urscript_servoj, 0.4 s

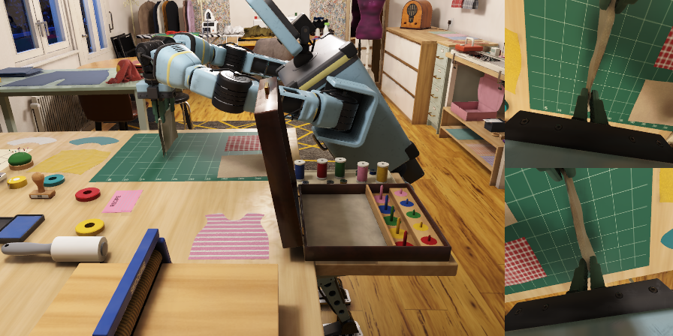R joints 142 -7 -88 38 101 -104 -37, 618 13 141, 0 -1 -100, 99 -12 0, 7. L joints 140 18 -85 58 98 -106 -54, 632 143 140, 0 -2 -100, -99 12 0, 6. Torso joints 295. Base. Camera 384 1463 523, -3 -92 -40, -100 5 -3
servoj([2.4793, -0.1264, -1.5415, 0.6591, 1.7639, -1.8179, -0.6407]) # right
rq_move(240) # right
servoj([2.4351, 0.3064, -1.4758, 1.0184, 1.7169, -1.8440, -0.9445]) # left
rq_move(240) # left
set_torso([0.295])
set_base([0.000, 0.000, 0.0000])

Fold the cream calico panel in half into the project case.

servoj([2.4914, -0.1393, -1.5353, 0.6307, 1.7624, -1.8332, -0.6539]) # right
servoj([2.4463, 0.2977, -1.4706, 0.9961, 1.7168, -1.8593, -0.9551]) # left
rq_move(241) # left
